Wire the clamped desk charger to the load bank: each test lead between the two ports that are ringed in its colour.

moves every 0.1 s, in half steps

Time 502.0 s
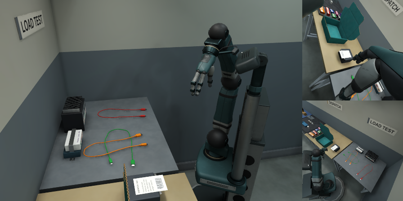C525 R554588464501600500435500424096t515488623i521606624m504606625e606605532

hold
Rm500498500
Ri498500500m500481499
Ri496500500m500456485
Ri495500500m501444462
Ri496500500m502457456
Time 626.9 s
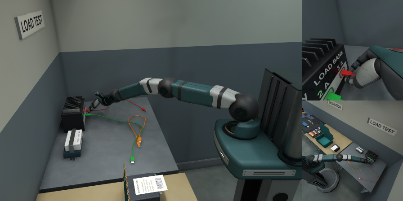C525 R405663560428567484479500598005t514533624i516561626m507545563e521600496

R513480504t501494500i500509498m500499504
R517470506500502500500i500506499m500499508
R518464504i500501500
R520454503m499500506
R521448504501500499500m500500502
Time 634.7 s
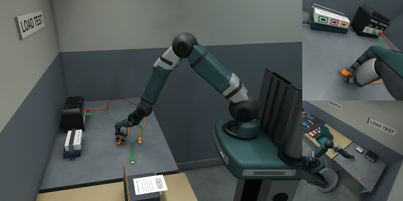C525 R461673492483596480424500565002t515534625i516558626m507544567e533546472

R511508503465554539500t502508498i501493498
R511510503468548544500i501492498m500500499
R511512500471540544500
R511512500474534544500t501507498
R510512498478526543500
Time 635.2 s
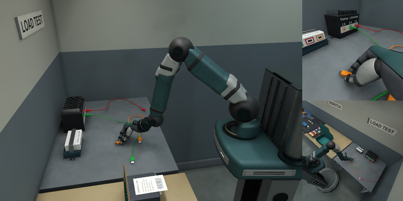C525 R461673492440574470456500590001t516535625i516558627m507544566e529552475

R508510500483520537500
R506510500488514530500
R503508500493508518500
hold
R501504499
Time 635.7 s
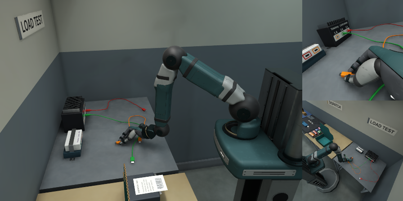C525 R462674492422556471466500594001t516535625i516558626m507544566e524560477

hold
R500500500
R490490507500500500500t500508497m500501499
R482478516500502503500
R473472521500504506500t501506498i501494498
R468472527499504507500m500500501
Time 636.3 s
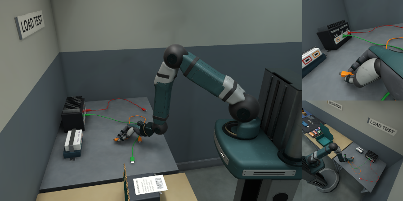C525 R458670495421554472467500594002t515535624i516558626m507545565e526558477

R454478539499506510500
R440482553497508514500m500499502
R423488567495510517500
R413492580495512520500
R415502587496512521500
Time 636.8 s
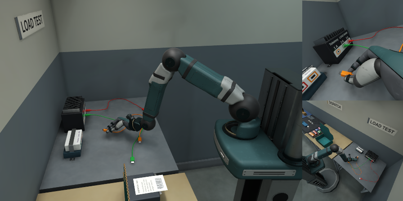C525 R441666509413543477474499597002t516534624i516558626m507544567e524564481

R420512587495512520500t500507498i501493498
R429518584496510518500t500508498m500500499
R436520580496510516500i501492498
R445522561496506513500m500501498
R454522539497504509500
